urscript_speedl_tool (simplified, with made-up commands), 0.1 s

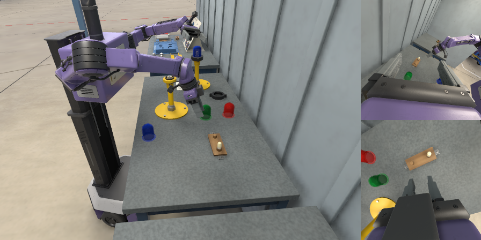R 72 476 769, 35 93 -3, -16 3 -99, 36. L 80 270 1188, 32 20 -93, -91 -22 -36, 94. Base. Camera 1418, -2 56 83, 100 3 0

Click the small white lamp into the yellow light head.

right: speedl(in_tool([0.044, 0.118, 0.215, 0.01, 0.25, -0.14]), a=5)
right: rq_move(159)
left: speedl(in_tool([0.000, 0.000, 0.000, 0.00, 0.00, 0.00]), a=5)
left: rq_move(0)
set_base([0.000, 0.000, 0.00])
